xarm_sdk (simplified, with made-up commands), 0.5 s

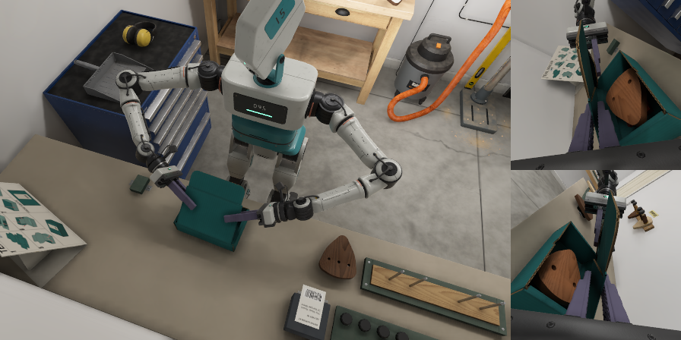R 518 -112 123, 38 87 -30, 64 -2 77, 19. L 524 24 126, 32 -89 -31, -64 3 -77, 8. Base. Camera 908 228 1151, -50 -15 -85, -33 94 3
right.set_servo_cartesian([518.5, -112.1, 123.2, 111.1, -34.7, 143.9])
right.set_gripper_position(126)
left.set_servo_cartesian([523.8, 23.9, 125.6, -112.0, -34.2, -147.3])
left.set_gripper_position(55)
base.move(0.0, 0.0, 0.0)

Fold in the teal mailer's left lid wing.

right.set_servo_cartesian([514.3, -128.4, 126.5, 111.0, -34.8, 143.9])
right.set_gripper_position(196)
left.set_servo_cartesian([524.2, 24.5, 124.4, -111.9, -34.5, -147.1])
left.set_gripper_position(0)
